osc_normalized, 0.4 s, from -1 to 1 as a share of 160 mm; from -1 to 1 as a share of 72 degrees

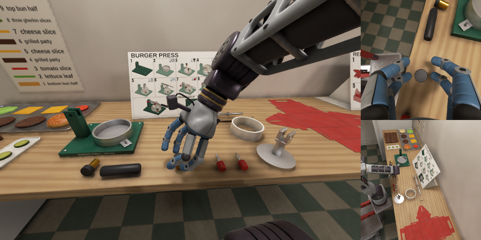R 548 91 51, 2 53 -85, 100 -3 0, 42, tips 19 -29 147, 18 29 146, -18 29 147, -18 -29 147. Base. Head -21 31. Camera 332 158 291, 80 -31 -51, -36 -93 0

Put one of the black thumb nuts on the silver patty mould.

[0.000, 0.000, 0.000, 0.000, 0.000, 0.000, 0.66, 0.000, 0.055, 0.000, 0.000, -0.074, 0.000, 0.000, -0.057, 0.000, 0.000, 0.059, 0.001, 0.000, 0.000, 0.000, 0.000, 0.000]
